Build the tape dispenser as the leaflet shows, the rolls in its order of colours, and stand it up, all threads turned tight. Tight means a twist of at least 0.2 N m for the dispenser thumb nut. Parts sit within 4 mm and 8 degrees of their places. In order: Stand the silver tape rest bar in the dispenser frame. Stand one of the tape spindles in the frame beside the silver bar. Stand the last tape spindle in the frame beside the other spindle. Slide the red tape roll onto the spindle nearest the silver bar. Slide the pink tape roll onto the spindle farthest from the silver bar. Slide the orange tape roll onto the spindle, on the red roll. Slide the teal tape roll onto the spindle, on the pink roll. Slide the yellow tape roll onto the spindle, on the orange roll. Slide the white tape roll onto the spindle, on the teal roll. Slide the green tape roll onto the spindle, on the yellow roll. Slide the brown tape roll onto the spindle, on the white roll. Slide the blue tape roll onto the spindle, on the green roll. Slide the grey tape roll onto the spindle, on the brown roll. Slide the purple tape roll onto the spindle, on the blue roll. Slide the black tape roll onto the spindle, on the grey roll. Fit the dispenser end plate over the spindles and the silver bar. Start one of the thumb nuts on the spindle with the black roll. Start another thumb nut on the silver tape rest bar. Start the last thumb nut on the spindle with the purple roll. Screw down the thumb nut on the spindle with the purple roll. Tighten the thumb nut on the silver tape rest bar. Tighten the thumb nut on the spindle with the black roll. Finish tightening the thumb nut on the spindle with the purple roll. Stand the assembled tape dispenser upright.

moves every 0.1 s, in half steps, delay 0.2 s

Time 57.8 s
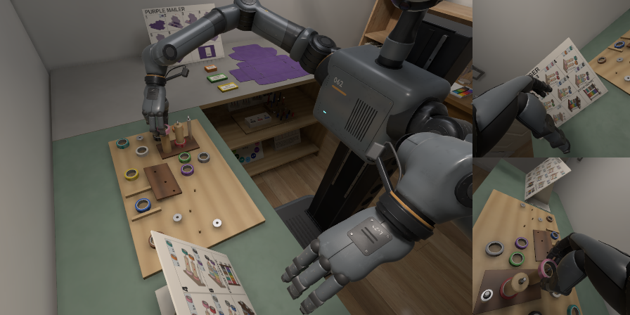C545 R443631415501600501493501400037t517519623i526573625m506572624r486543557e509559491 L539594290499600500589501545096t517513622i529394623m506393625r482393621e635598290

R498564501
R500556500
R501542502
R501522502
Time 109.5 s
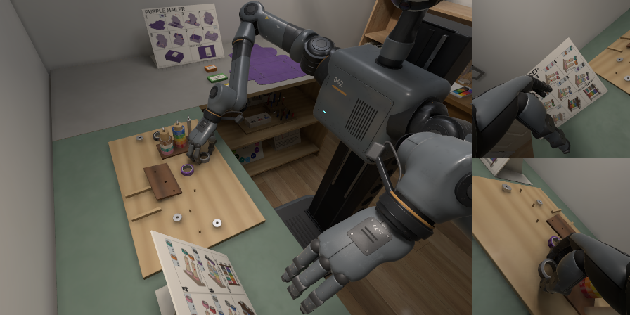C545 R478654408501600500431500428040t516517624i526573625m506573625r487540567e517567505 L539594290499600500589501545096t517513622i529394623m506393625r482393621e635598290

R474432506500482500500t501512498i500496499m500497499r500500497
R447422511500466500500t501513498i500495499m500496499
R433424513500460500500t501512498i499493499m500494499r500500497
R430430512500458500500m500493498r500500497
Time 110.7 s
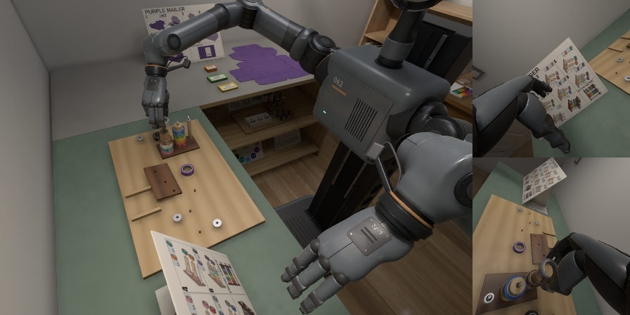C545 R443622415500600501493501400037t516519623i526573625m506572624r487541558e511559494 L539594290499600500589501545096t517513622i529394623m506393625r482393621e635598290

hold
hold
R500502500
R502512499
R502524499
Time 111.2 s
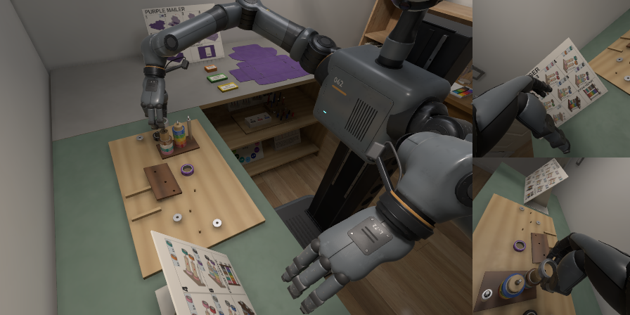C545 R443623415500600501494501400037t516519623i526573625m506572624r487542556e510559493 L539593290499600500589501545096t517513622i529394623m506393625r482393621e635598290

R502532499
R500534500
R500538500
R500538500
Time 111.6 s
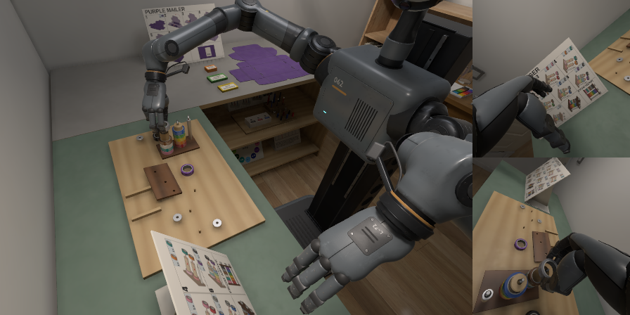C545 R443627415500600501494501400037t516519623i526573625m506572624r487542556e510561493 L539593290499600500589501545096t517513622i529394623m506393625r482393621e635598290

R500534500
R500528500
R501516502
hold
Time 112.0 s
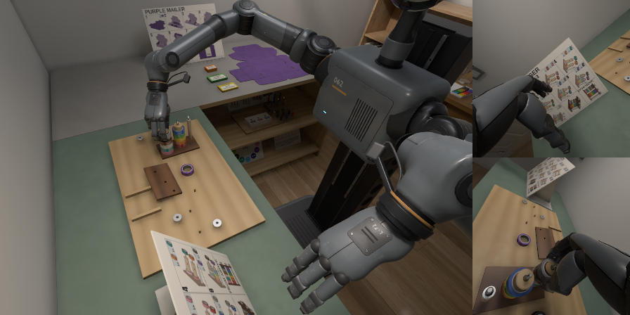C545 R443635415500600501494501400037t516519623i526573625m506572624r487542556e508564492 L539593290499600500589501545096t517513622i529394623m506393625r482393621e635598290

R500498500
hold
hold
hold
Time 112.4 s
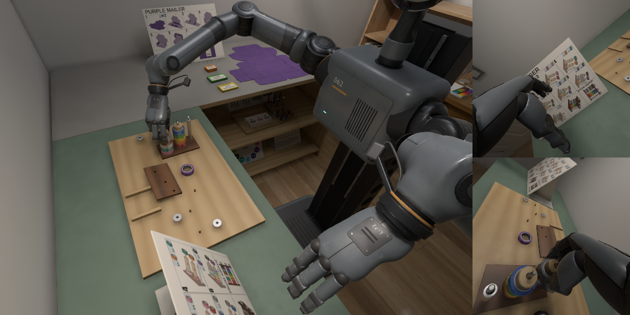C545 R443638415500600501494501400037t516519623i526573625m506572624r487542556e508564492 L539593290499600500589501545096t517513622i529394623m506393625r482393621e635598290

R500500500t501506499i500497499m500497499
R500502500t500501500i500499500m500499500
Rt500499500i500501500m500501500
R500500500t500499500i500502500m500502500
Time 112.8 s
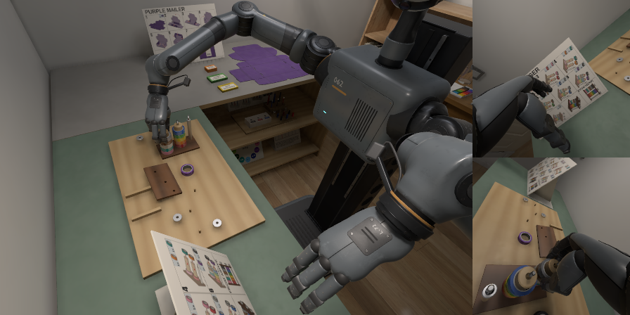C545 R443638415500600501494501400038t516518623i526573625m506572624r487542556e508564492 L539593290499600500589501545096t517513622i529394623m506393625r482393621e635598290

R500498500t500498500i500503500m500503500
R500492500t500498500i500503500m500503500
R502474499t500492500i501509500m500509500r500499504e505484502
R504454496t501491500i501510500m500510500r500498506
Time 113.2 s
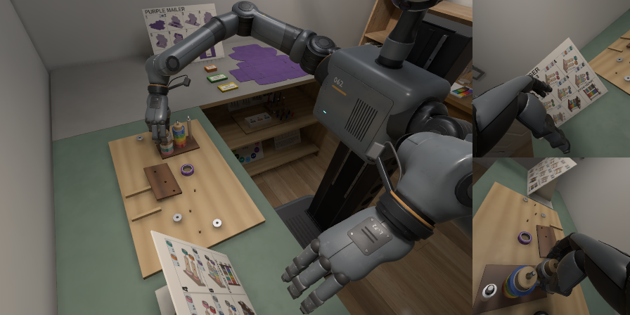C545 R443637415500600501494501400043t516516623i526575625m506575624r487542556e508564492 L539594290499600500589501545096t517513622i529394623m506393625r482393621e635598290

R522444480t501493500r500498506
R539452461m500504500r500499506
R550502448
R556556441r500501503
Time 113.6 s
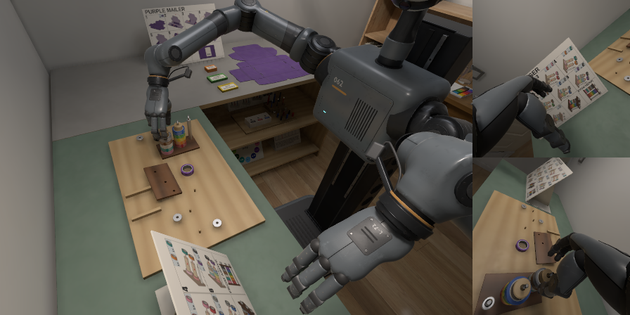C545 R446628412500600500494500400061t517508623i527585625m506585624r487540562e510561493 L539593290499600500589501545096t517513622i529394623m506393625r482393621e635598290

R556584441e485508478
R553578445
R548554452r500500501
R539534463
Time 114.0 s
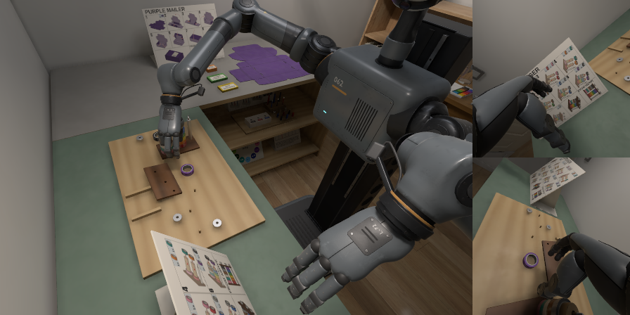C545 R458639399500600501494501400062t517507623i527586625m506586624r487540566e508561491 L539593290500600500589501545096t517513622i529394623m506393625r482393621e635598290

R521514479
R506504495
hold
hold
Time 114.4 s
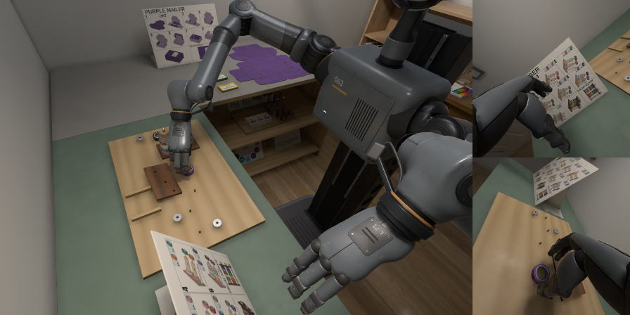C545 R465645392500600501494501400062t517507623i527586625m506586624r487540567e506562487 L539594290499600500589501545096t517513622i529394623m506393625r482393621e635598290

hold
hold
R500522500t500506500i500495500m500495500
R498544501
R498544501m500495500
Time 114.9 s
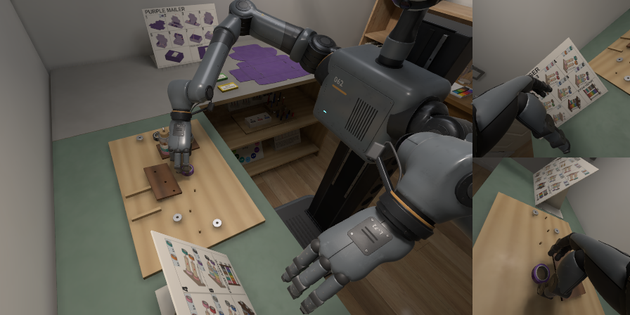C545 R465645392500600500494500400062t517507623i527586625m506586624r487540567e506562487 L539594290499600500589501545096t517513622i529394623m506393625r482393621e635598290

R500530500t500504500i500495500m500495500e496504491
R500516500t500504500i500495500m500495500
Rt500504500i500495500m500495500
Rt500504500i500495500m500495500
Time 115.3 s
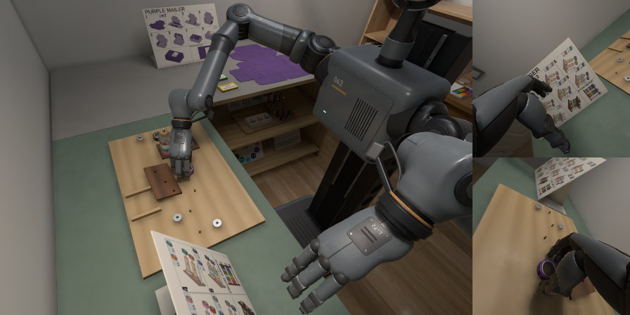C545 R465654392500600500494500400051t517513623i527580625m506580624r487540567e504565485 L539594290499600500589501545096t517513622i529394623m506393625r482393621e635598290

Rt500504500i500495500m500495500
Rt500504500i500495500m500495500
R502494499t500499500i500499500m500495500
R502474499t500504500i500498500m500499500r500500499
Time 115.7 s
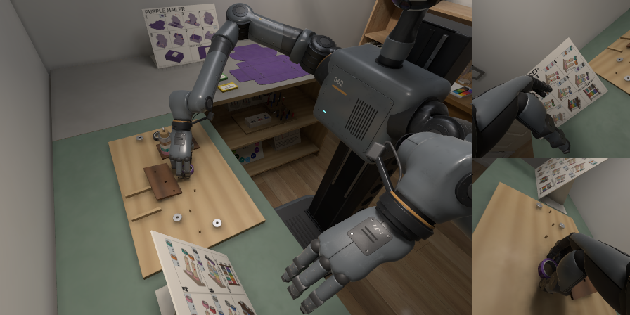C545 R465654392500600500494500400040t517517624i526574625m506574625r487540567e504565484 L539593290499600500589501545096t517513622i529394623m506393625r482393621e635598290

R498450505t500509499i500497499m500498499r500500497
R488428530500496500500t501514498i500495499m500497498
R481416556500492500500t501512498i500494499r500500497
R475414575499488498500t501512498i499492499m500493498r500500497
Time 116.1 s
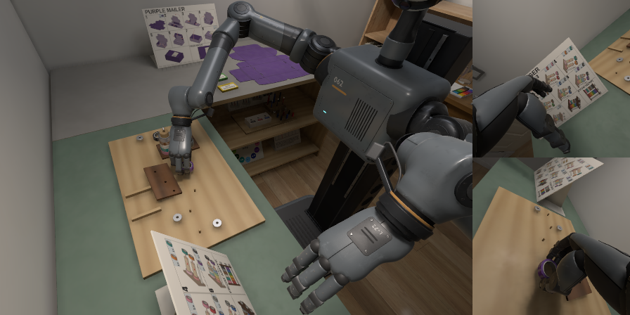C545 R464649393500600500494500400039t517517624i526573625m506572625r487540566e505563486 L539594290499600500589501545096t517513622i529394623m506393625r482393621e635598290

R472418583499486498500r500500497e532482542
R470426588500486500500r500500497e531482536
R469436587502486499500t501512498m500494499r500500497
R475460575501488497500
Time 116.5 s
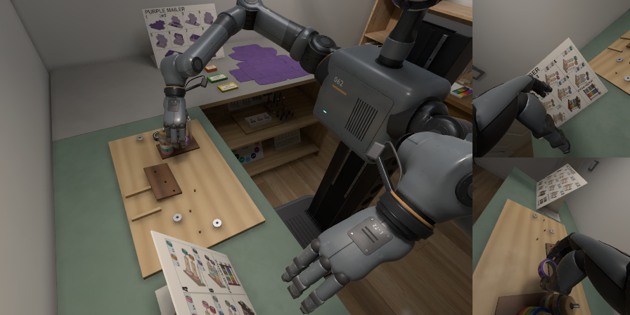C545 R459631408499600500502500400037t517519623i526573625m506572624r487540562e512559497 L539593290499600500589501545096t517513622i529394623m506393625r482393621e635598290

R479484557501492497500r500501497
R487504533
R495510512
R500506500t502513498r500501499
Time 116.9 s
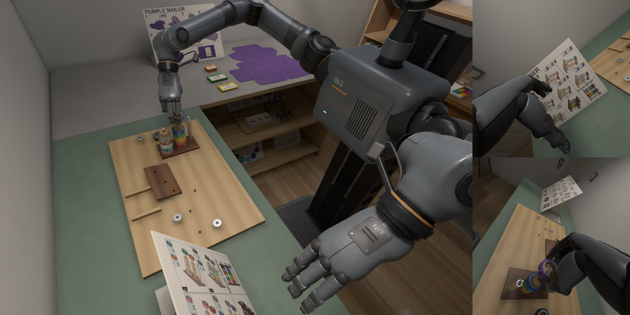C545 R454621424500600500510500401037t517518623i526572625m506572625r487541559e517558502 L539593290499600500589501545096t517513622i529394623m506393625r482393621e635598290

hold
hold
hold
R500512500
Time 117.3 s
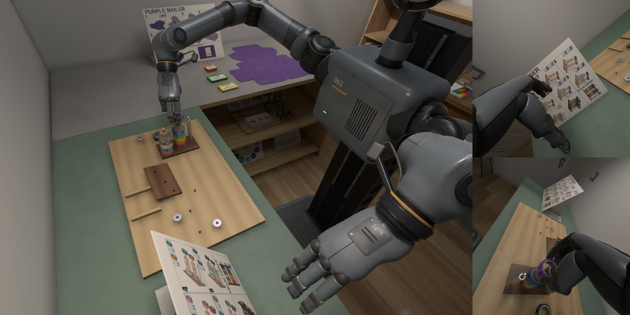C545 R453623425500600500510500401037t517518624i526572625m506572625r487542557e516559502 L539594290499600500589501545096t517513622i529394623m506393625r482393621e635598290

R499526498
R499532498
R500534500
R500534500
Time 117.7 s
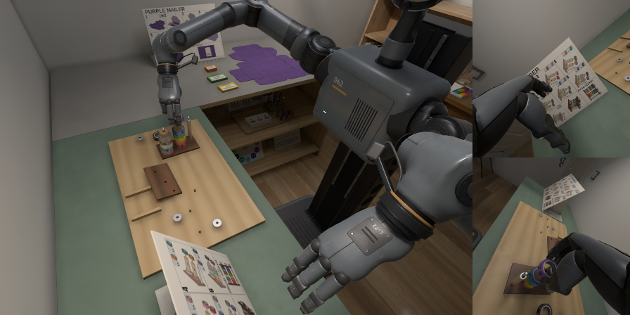C545 R453625425500600500510500401037t517518624i526572625m506571625r487542557e516559501 L539593290499600500589501545096t517513622i529394623m506393625r482393621e635598290

R502532499
R502518499
R501506502
hold
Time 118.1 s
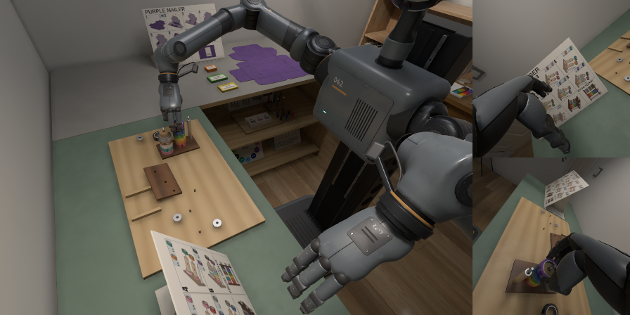C545 R453633425500600500510500401037t517518624i526572625m506571625r487542557e515561501 L539593290499600500589501545096t517513622i529394623m506393625r482393621e635598290

hold
R500500500t501510499i500495499m500496499
Rt500503500i500498500m500499500
Rt500499500i500501500m500501500
Rt500499500m500501500
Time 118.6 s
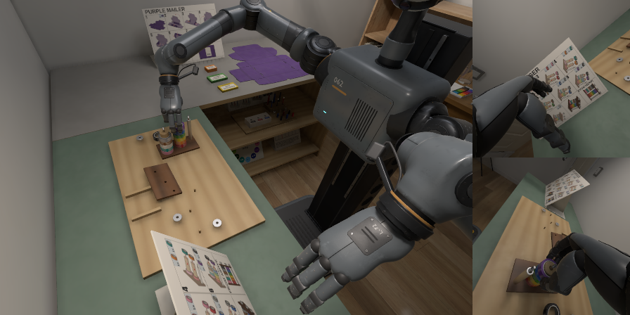C545 R453634425500600500510500401037t517518624i526572625m506572625r487542557e515562501 L539593290499600500589501545096t517513622i529394623m506393625r482393621e635598290

Rt500498500i500502500m500502500
R500494500t500498500i500503500m500503500
R500474500500504500500t500495500i501507500m500507500r500499502
R495452503500510500500t500490500i501511500m500512500r500499505e512480507
R474438511500526500500t500493500r500498506
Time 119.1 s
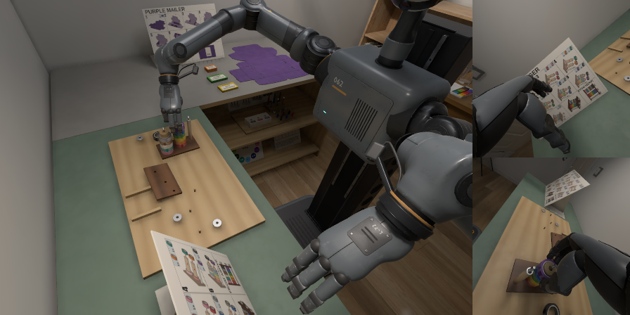C545 R453633425500600500510500401044t517515624i526576625m506575625r487542557e515562501 L539594290499600500589501545096t517513622i529394623m506393625r482393621e635598290

R450442520500542500500r500499506
R434498528500552500500r500499505
R427556532501556502500
R432590529501554502500r500500502
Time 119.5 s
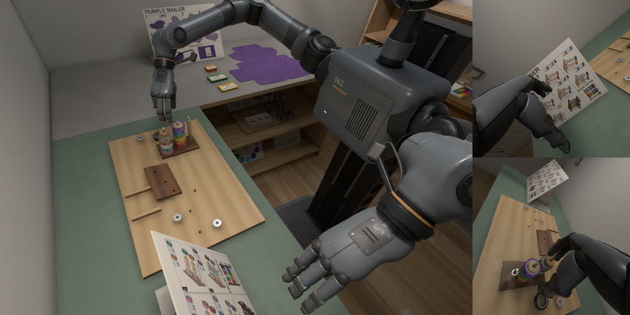C545 R446621428500600500486500401061t517508624i527586625m506586625r487540564e517558502 L539593290499600500589501545096t517513622i529394623m506393625r482393621e635598290

R444596523501548502500e481518485
R463582516499536503500e484514486
R481558507499522503500e491510491
R493532504
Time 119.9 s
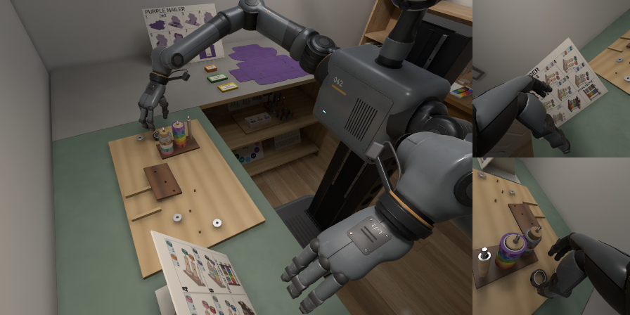C545 R432640434501600501450501413062t517507624i527586625m506586625r487540566e514561500 L539594290499600500589501545096t517513622i529394623m506393625r482393621e635598290

R499512503501502502500
hold
hold
R500522500t500502500i500499500m500497500
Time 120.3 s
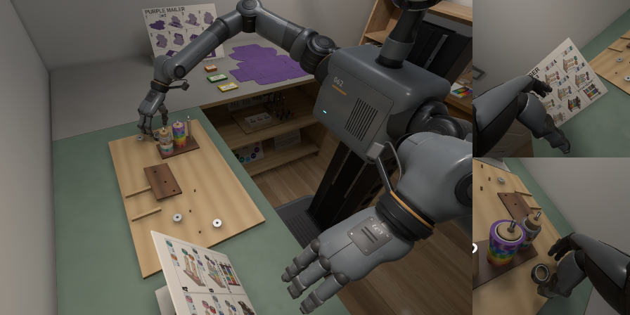C545 R431645435500600500444500417062t517507624i527586625m506586625r487540566e513563499 L539594290499600500589501545096t517513622i529394623m506393625r482393621e635598290

R500544500t500504500i500497500m500495500
R500544500t500504500m500495500
R500530500t500504500i500496500m500495500
R500516500t500504500i500496500m500495500
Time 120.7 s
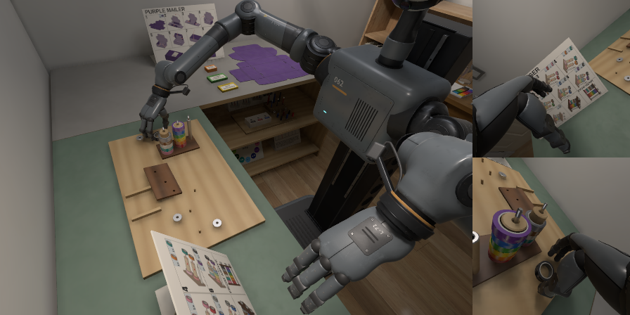C545 R431651435500600501445500417057t517510624i527584625m506583625r487540566e512565498 L539593290499600500589501545096t517513622i529394623m506393625r482393621e635598290

Rt500504500i500496500m500494500
Rt500504500i500495500m500494500
Rt500504500i500495500m500494500
Rt500504500i499494500m500494500
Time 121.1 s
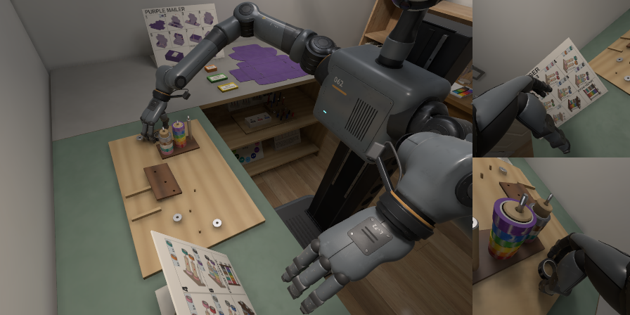C545 R431654435499600501445500417047t517514624i527579625m506576625r487540566e511567497 L539593290499600500589501545096t517513622i529394623m506393625r482393621e635598290

R500496500t500504500i499494500m500494500
R500478500t500499500i499494500m500499500
R501456497500498500500m500500499
R508432489500490500500t500506499i500498499m500497498
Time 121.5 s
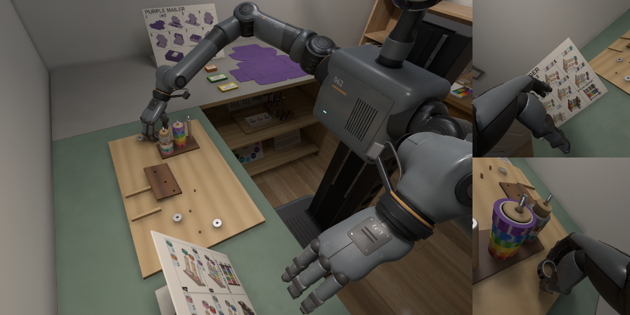C545 R431654435500600501445500417039t517516624i526573625m506571626r487540566e511566497 L539594290499600500589501545096t517513622i529394623m506393625r482393621e635598290

R515412477500478500500t501513498i500497499m500494498r500500498e512474505
R524408463500468500500r500500497e505474497
R533410450500460500500t501512499i500495499m500494499
R539422443501456497500t501512499i500494499r500500497
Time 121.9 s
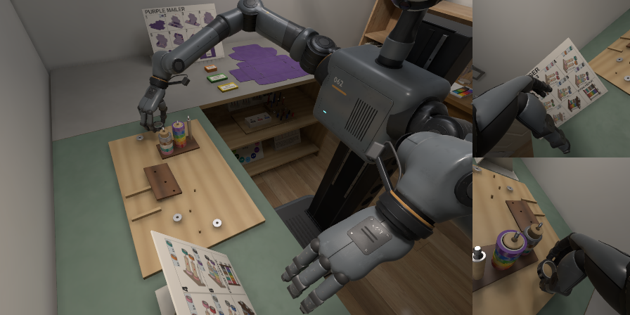C545 R433638431499600501454500411038t517517623i526572625m506570624r487540565e513562499 L539593290499600500589501545096t517513622i529394623m506393625r482393621e635598290

R539434438501456497500t501513498m500493498r500500497
R533460446499462498500
R527486460499472498500r500500497
R514504479500486500500t501512498
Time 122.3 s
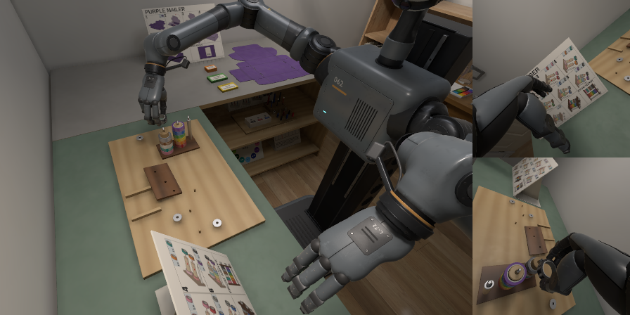C545 R441622419499600501484500401037t517517624i526572625m506570625r487540561e512559496 L539593290499600500589501545096t517513622i529394623m506393625r482393621e635598290

R504510494
Rr500501498
R500502500
hold
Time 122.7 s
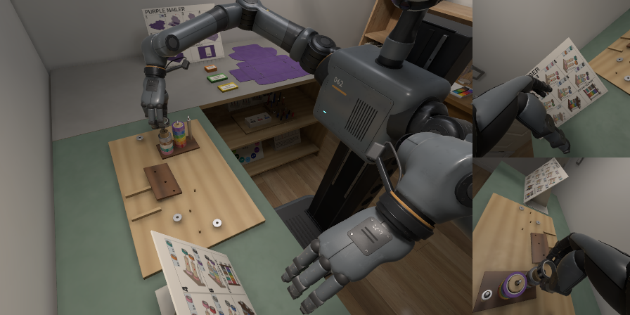C545 R443623415499600501494501400037t517517624i526572625m506570625r487540559e510560494 L539593290499600500589501545096t517513622i529394623m506393625r482393621e635598290

Rr500501499
R500502500
R499512498
R499522498
R499530498e498502496
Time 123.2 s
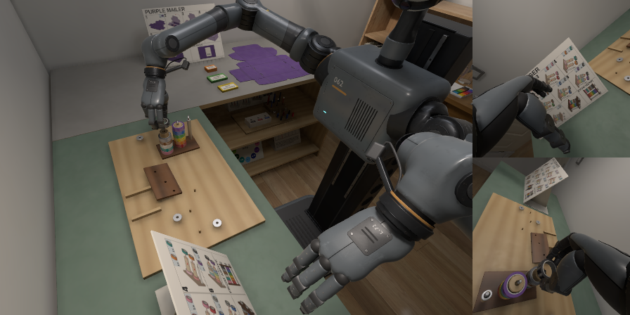C545 R443623415499600500493500400037t517517624i526572625m506570625r487542557e510560494 L539593290499600500589501545096t517513622i529394623m506393625r482393621e635598290

R499534498501500502500
R500534500
R501532502
R500518500
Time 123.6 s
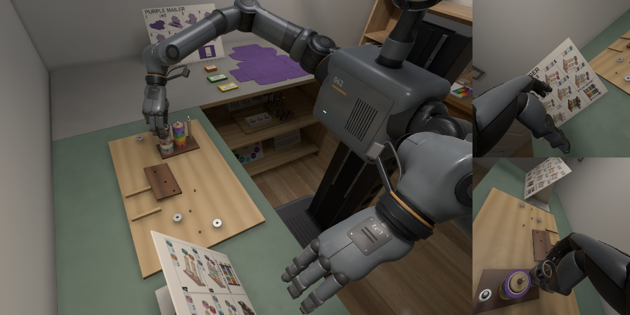C545 R443630414499600501493501400037t517517624i526572625m506570625r487542557e509561493 L539593290499600500589501545096t517513622i529394623m506393625r482393621e635598290

hold
hold
hold
hold
R500502500t501509499i500495499m500495498r500501500
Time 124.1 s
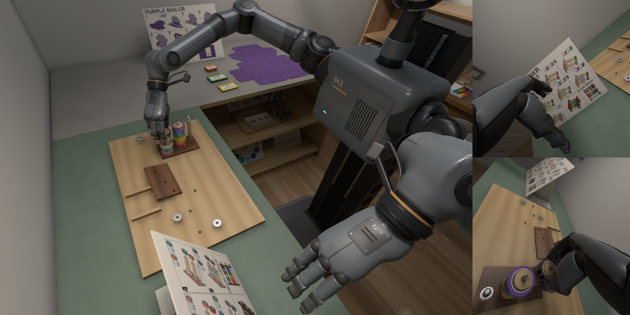C545 R443634414499600501493501400037t517517624i526572625m506570625r487542557e509563493 L539594290499600500589501545096t517513622i529394623m506393625r482393621e635598290

Rt500503500i500498500m500498500
Rt500499500i500501500m500501500r500499500
Rt500499500i500502500m500502500r500499500
R500498500t500499500i500502500m500502500
R500492500t500498500i500503500m500502500
